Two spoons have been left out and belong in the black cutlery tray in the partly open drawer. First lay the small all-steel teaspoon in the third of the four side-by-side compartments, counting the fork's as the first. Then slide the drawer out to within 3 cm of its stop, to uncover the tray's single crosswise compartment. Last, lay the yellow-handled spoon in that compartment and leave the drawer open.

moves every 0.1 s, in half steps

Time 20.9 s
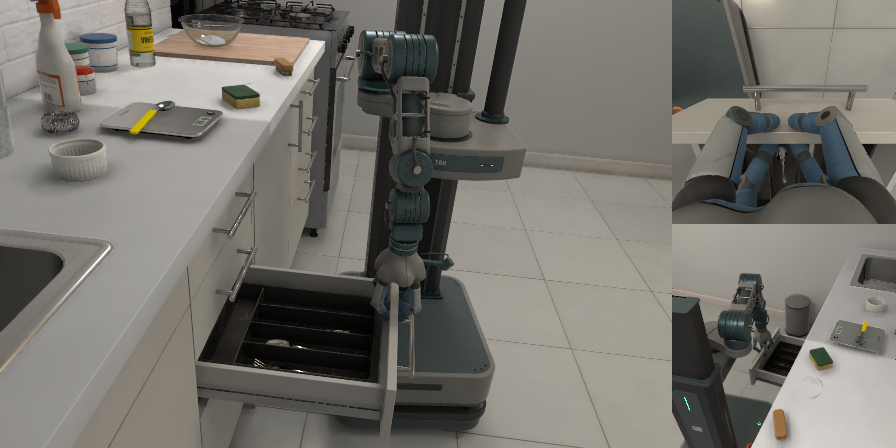C529 R542694502500600500422500438024t500479657i521500657m500523657r477500657e538564533

R515498497t500522488i469500480m500466479r535500478
R531498495t500523487i468500479m500465477r536500477
R552498494
R563498491m499465477e538498483
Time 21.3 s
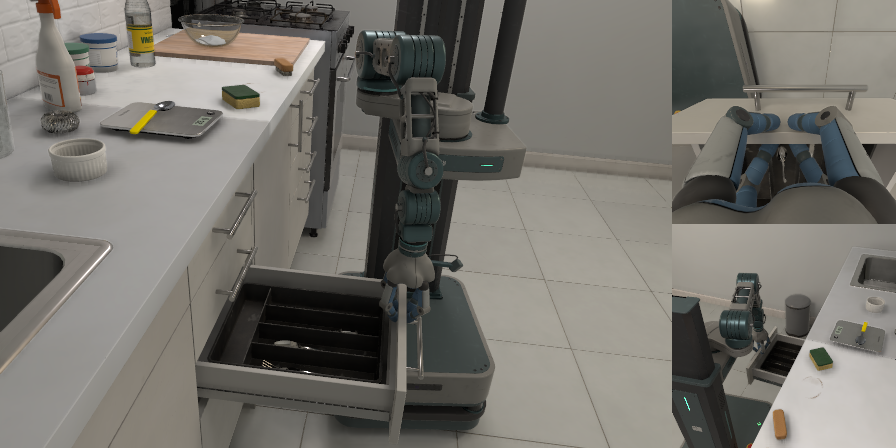C529 R548694501499600500422500438024t500480656i520500656m500523657r477500657e541564533

R568498491
R568498491e542496480
R562498493e538496483
R557498494e534498490
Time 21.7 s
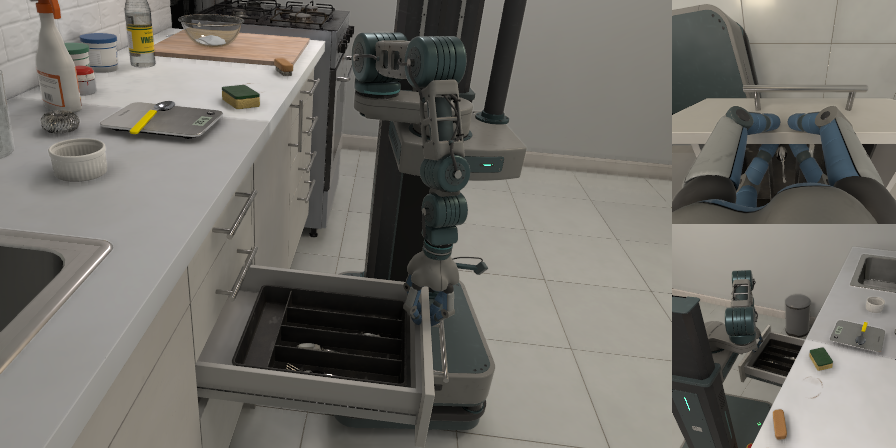C529 R560694500499600500422500438024t500480656i520500656m500523657r477500657e550563529

R542498495e526500492
R530498497e516498496
R521498496e510498499
R518498497m499465478
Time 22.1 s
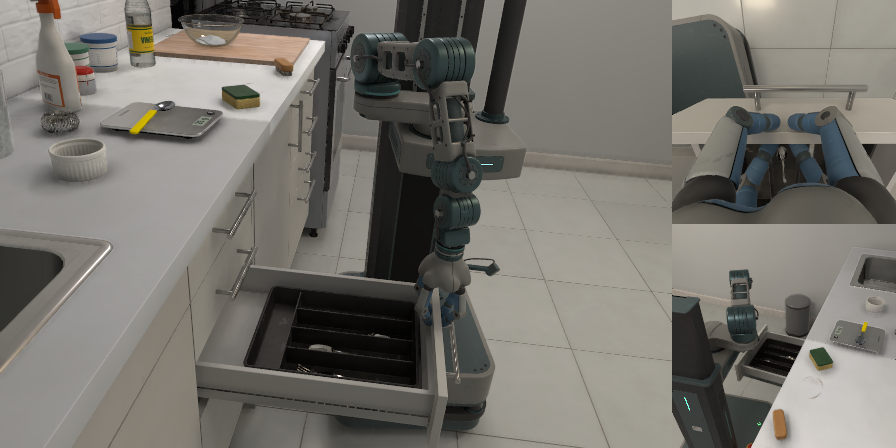C529 R565694499499600500422499438024t500480656i520500656m500523657r477500657e554563528

R515498497t500522488m499465477
Rm499465478
Rm499465477
Rm499465477
Rm498465477
R503498499t500511495i483500491m499481491r520500491
R501498498t500501500i499500500m500500501r499500500
R500498500t500498500i502500500m500502500r498500500
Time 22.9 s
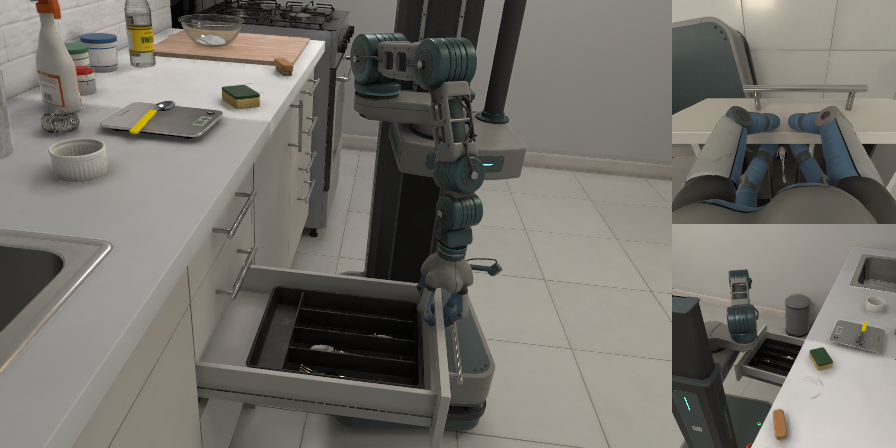C529 R566694499499600500422500438025t500479657i521500657m500523657r477500658e554563528

Rt500496500i504500500m500504500r496500500
R500490500t500489499i511500499m500510499r490500499
R500474500t500479500i522500500m500520499r480500499
R495450501500498500500t500481500i519500500m500519499
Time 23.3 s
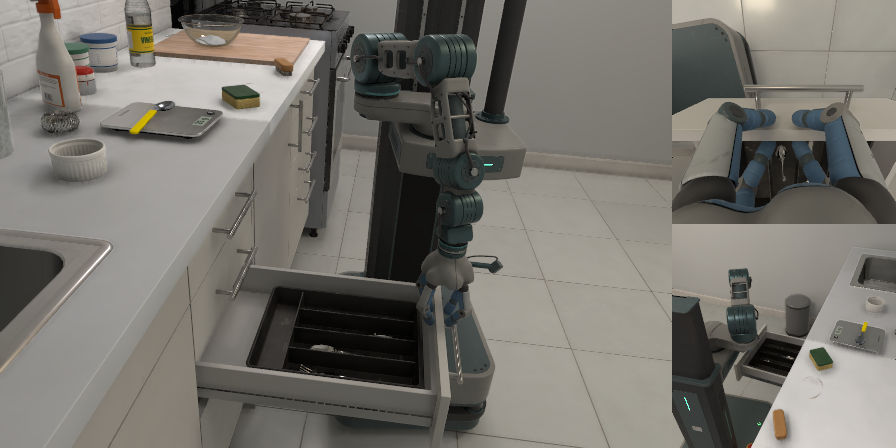C529 R566691499500600500422500438046t500468657i531500657m500533657r467500657e554561528

R483428506500496500500t500489501i512500501m500510500r490500500e484432516
R464416514502490501500t500498500i503500500m500502500r498500500
R446416521502482501500
R432418525502478501500t500501500
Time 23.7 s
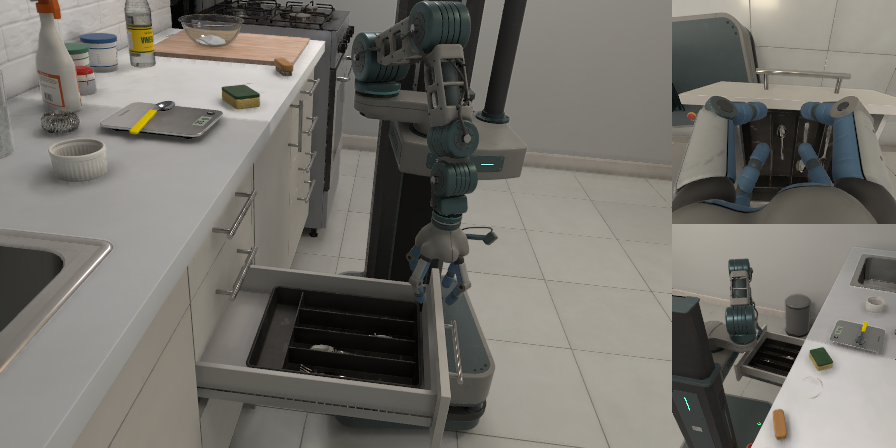C529 R560675501500600500427500432066t500458657i543500657m500543657r457500657e548546534

R428420527502478501500
R428420527503478502500
R428420527502476504500
R426420528502476504500e460446565
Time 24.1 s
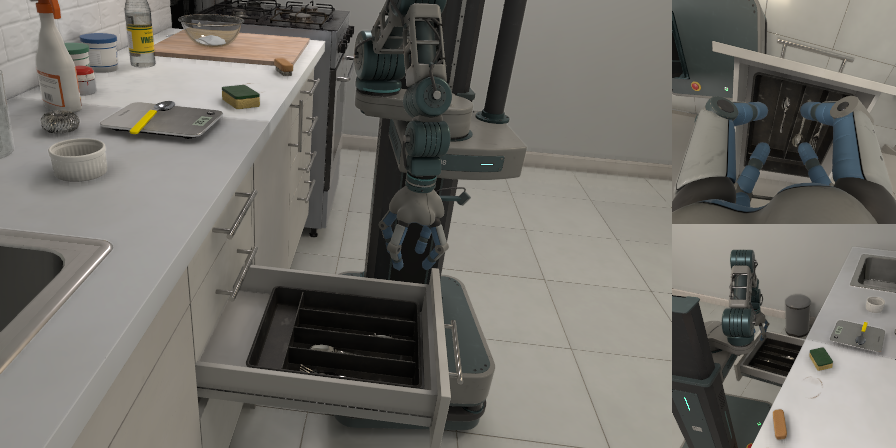C529 R545658507499600500439499421066t500458657i542500657m500543657r458500657e538531545

R427420529503476502500e461450570
R428420527503478502500e466454570
R429420526502478501500
R428420527502478501500
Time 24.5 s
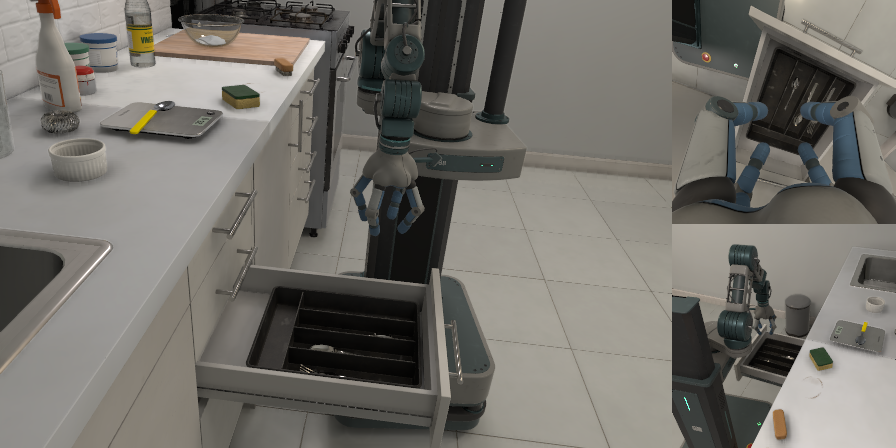C529 R530641513498600500454499411066t500458657i542500657m500543657r458500657e531521560

R427420526502476501500
R427420526502476504500
R429420526502478504500
R429420526503478502500
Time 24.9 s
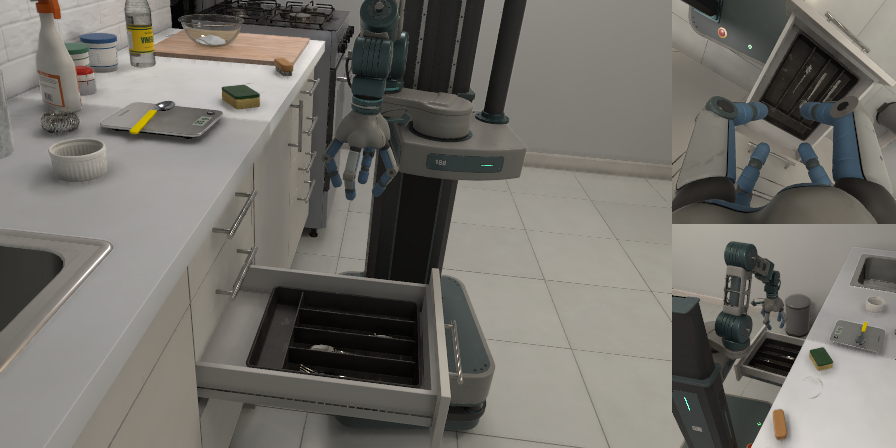C529 R514624519497600500469499405066t500458657i542500657m500543657r458500657e527514575

R427420526502478501500
R427420526501478503500
R427422526501476503500
R424426527503476502500
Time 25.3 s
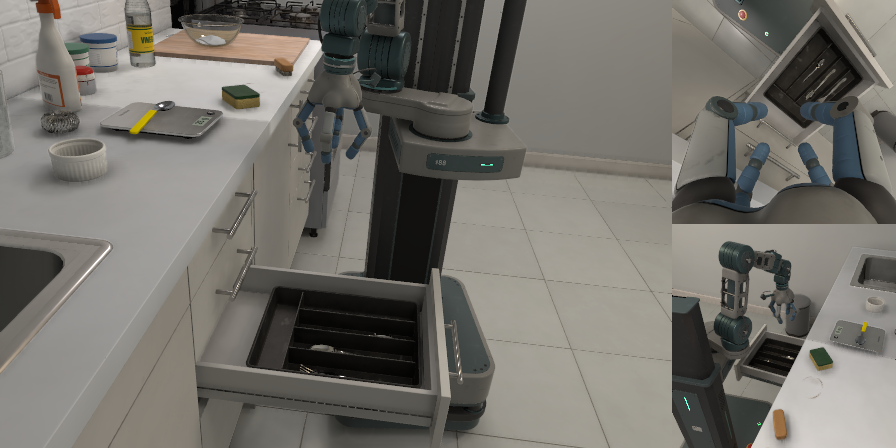C529 R499607525496600500486499401065t500458657i542500657m500543657r458500657e526511585

R418430529503476502500
R416436532503476502500
R411442533501476503500
R408450534501474503500
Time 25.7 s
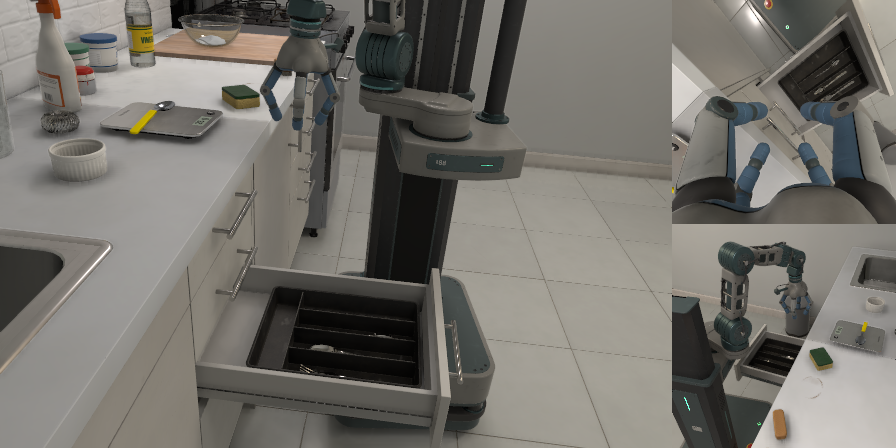C529 R482593531495600500504500400065t500458657i542500657m500543657r458500657e524511589

R405456535502474504500
R403464536502474504500
R400472536501476503500e459516490
R397480537501476503500
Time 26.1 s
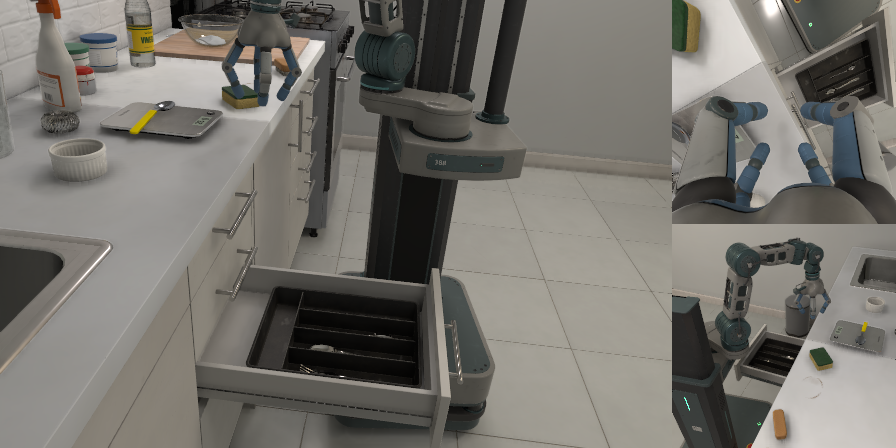C529 R461585539494600500523501403065t500458657i542500657m500543657r458500657e518512588

R398488540501476503500
R397496537502476504500
R396502539502476504500
R396506539501476503500
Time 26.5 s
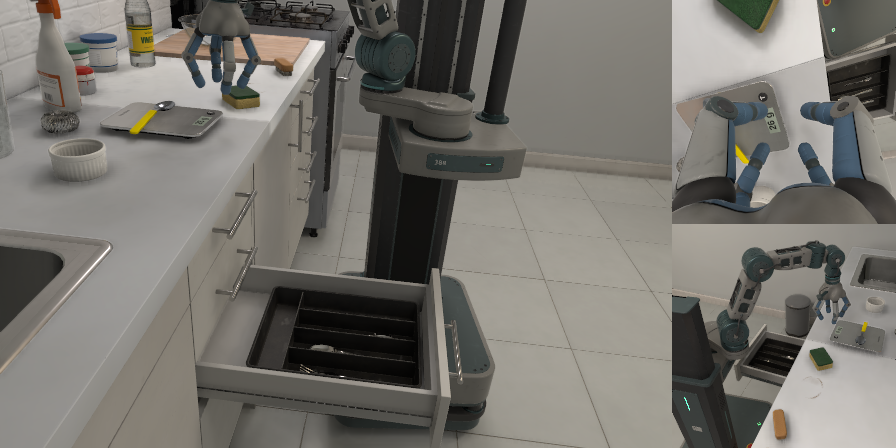C529 R439583548493600500539502408065t500458657i542500657m500543657r458500657e506517585

R396510539501476503500
R400512536501478503500
R406510533501480503500
R424508527501482503500
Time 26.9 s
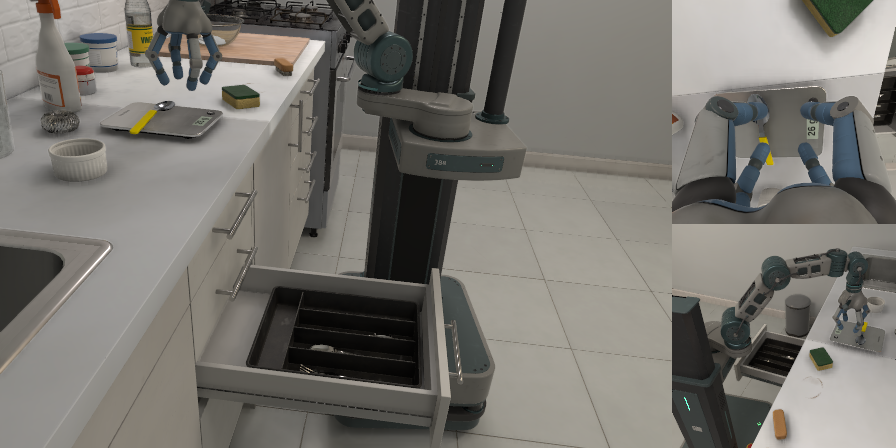C529 R418585556493600499554503416065t500458657i542500657m500543657r458500657e490525582

R446508517501488503500
R470504508501494503500
R487502502
hold
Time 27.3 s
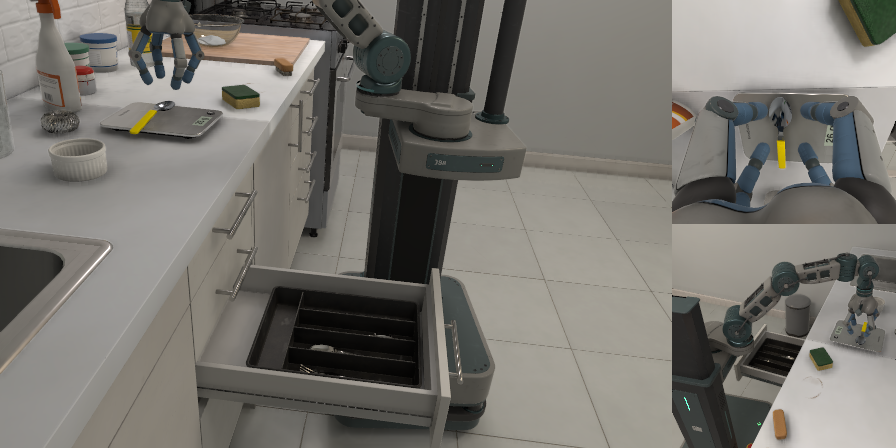C529 R411586558493600499559503419065t500458657i542500657m500543657r458500657e484529580

hold
hold
hold
R497512501502500501500
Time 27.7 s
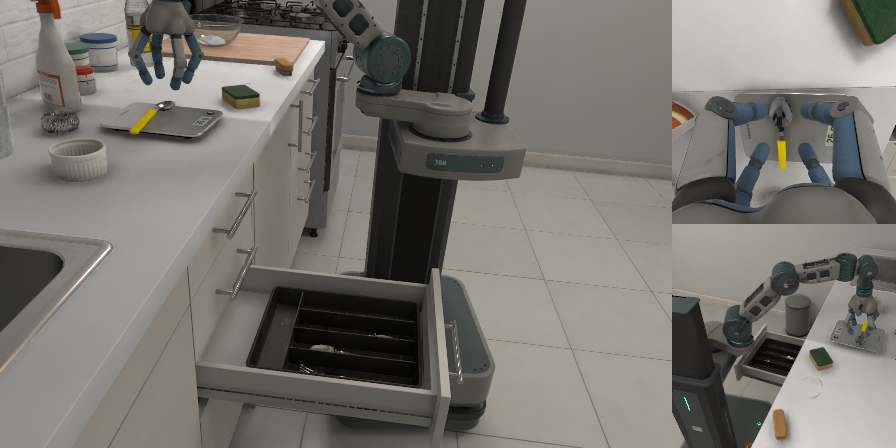C529 R411586558492600499559504419065t500458657i542500657m500543657r458500657e484529580

R493526500502498501500
R488540500503498502500
R487546502e488514497
R490540501503500499500e489516498
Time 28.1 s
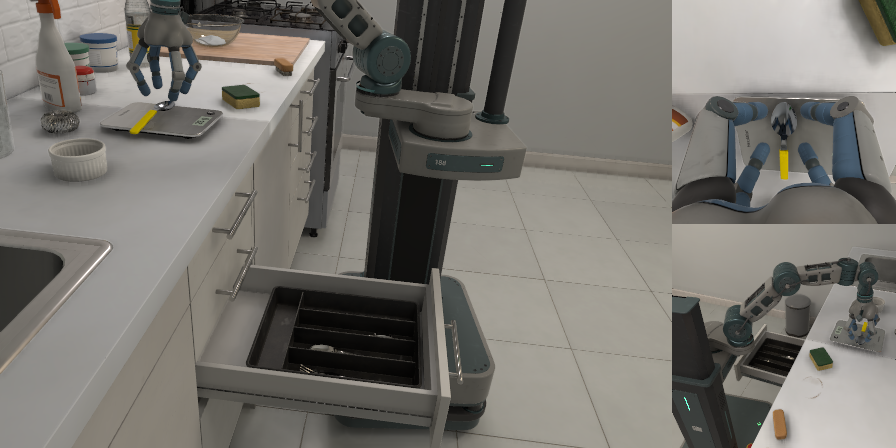C529 R408593558491600500560505420065t500458657i542500657m500543657r458500657e483531579

R495532501502500501500e493512500
R497526498
R498522499
R499512502
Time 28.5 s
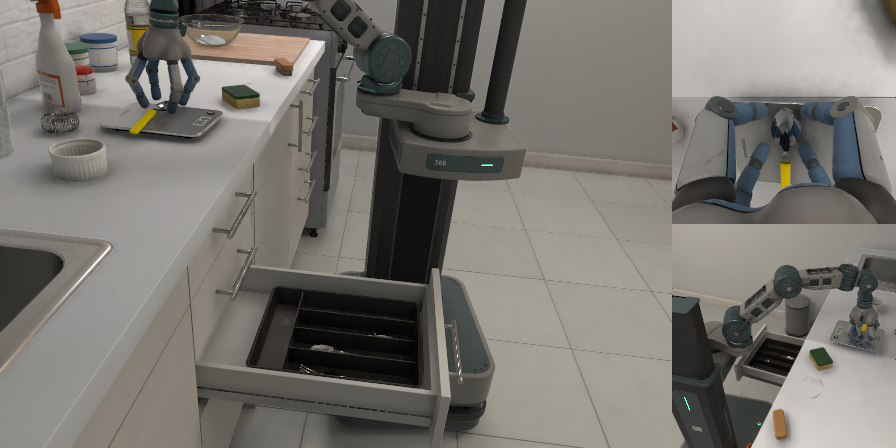C529 R407599559491600501560506420065t500458657i542500657m500543657r458500657e482533579

hold
R500502500
hold
hold
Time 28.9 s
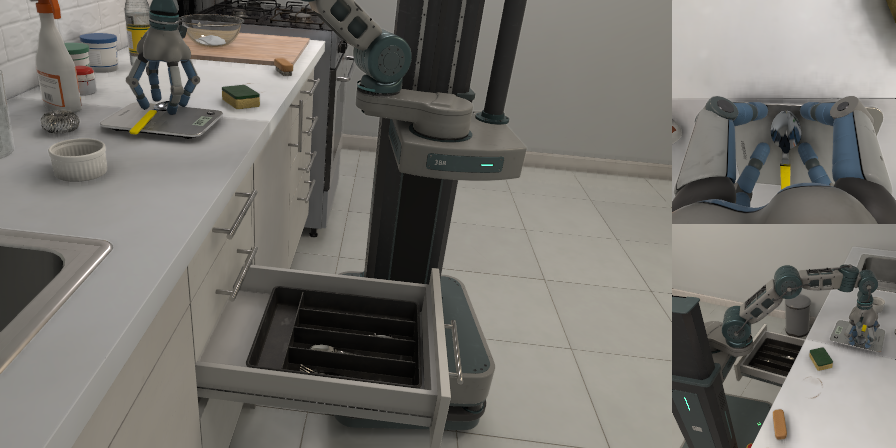C529 R407600559491600501560506420065t500458657i542500657m500542657r458500657e482533579

Rt500505500i496500500m500496500r504500500
hold
Rr504500500
Rt500505500i496500500m500496500r504500500
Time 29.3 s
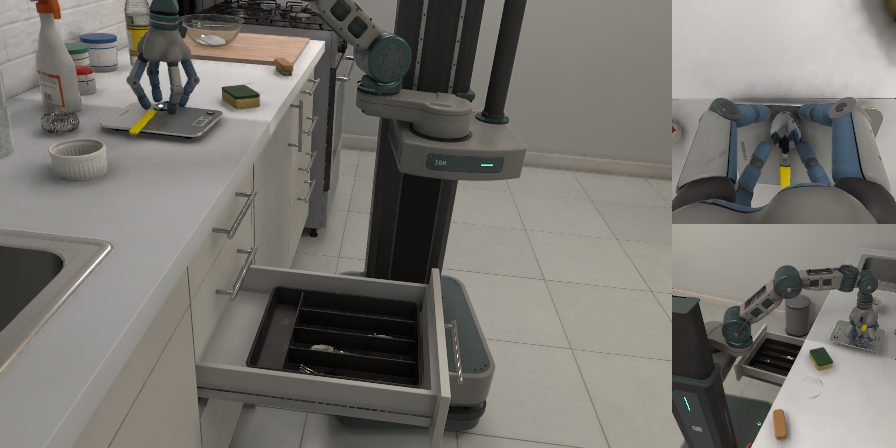C529 R407600559491600501560506420058t500462657i539500657m500539657r461500657e482533579

Rm500496500r504500500
Rt500504500i496500500r504500500
Rt500505500m500496500r504500500
Ri497500500m500496500r504500500
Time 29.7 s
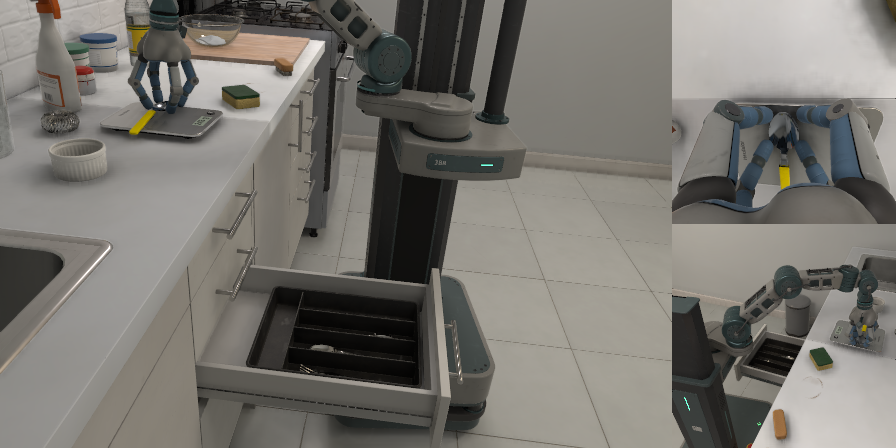C529 R407600559491600501560506420049t500467657i535500657m500536657r465500657e482533579

Rt500505500i497500500r504500500
Rt500505500i497500500m500501500r501500500
Rt500499500i497500501r499500500
Ri497500501
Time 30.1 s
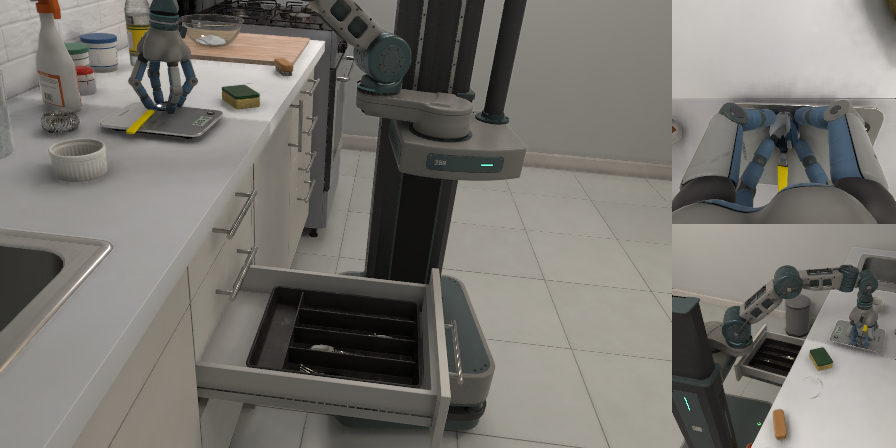C529 R407600559491600501560506420045t500471658i532500657m500535657r467500657e482533579

Rt500504499i496500499m500494499r506500499
Rt500512496i487500494m500484495r517500494
Rt500518492i478500489m500475490r526500489
Rt500516493i478500490m500476490r524500489
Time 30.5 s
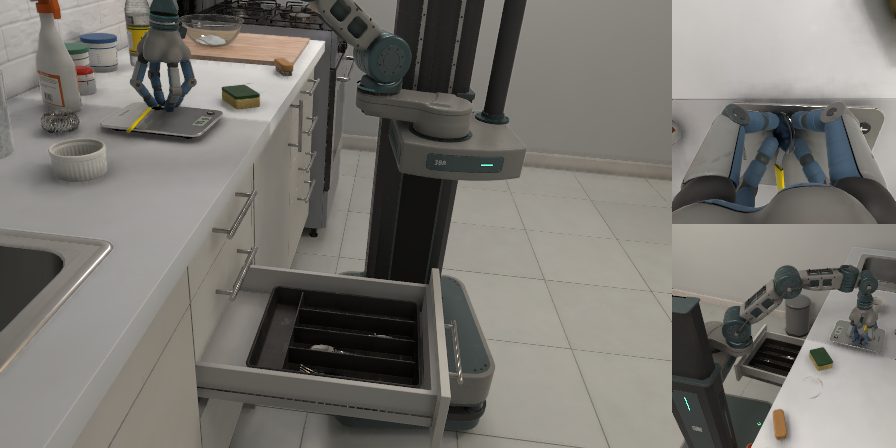C529 R407600559491600501560506420024t500481654i521500653m500523653r480500653e482533579

Rr515500493
Rt500504500i496500499m500495499r504500499
Rt500501501i501500502m500501502r499500502
hold
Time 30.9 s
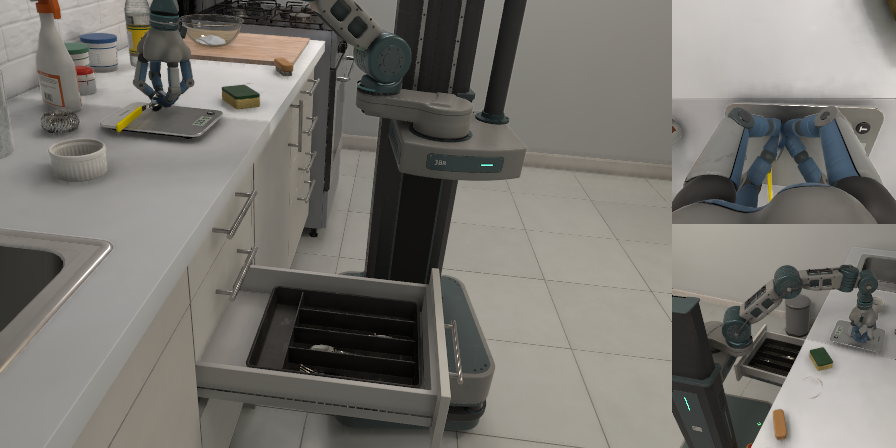C529 R407600559491600501560506420008t500487652i513500650m500514650r489500650e482533579

Rt500502500i498500500m500498500r501500500
Rt500503500r503500500
Ri496500499m500496499
Rt500503499r503500499
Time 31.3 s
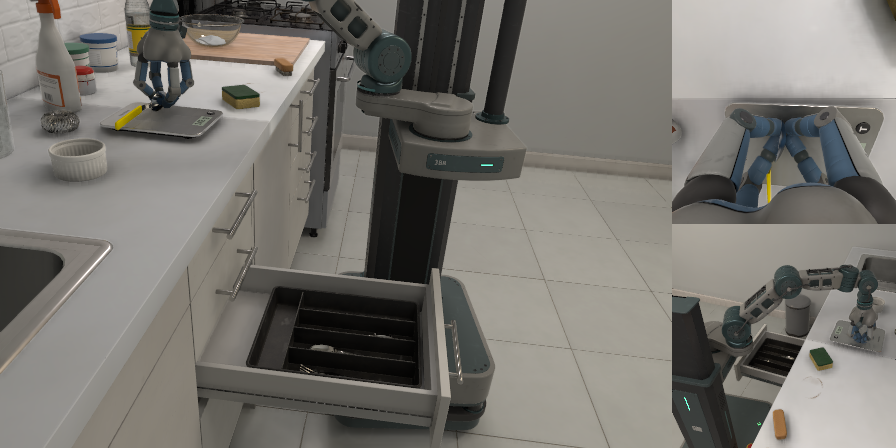C529 R407600559491600501560506420007t500488653i513500651m500514651r489500651e482533579

Rt500504499i495500499m500495499r504500499
R500498500i495500498
R507486500m500495498
R516470500498500499500t500504498r505500498
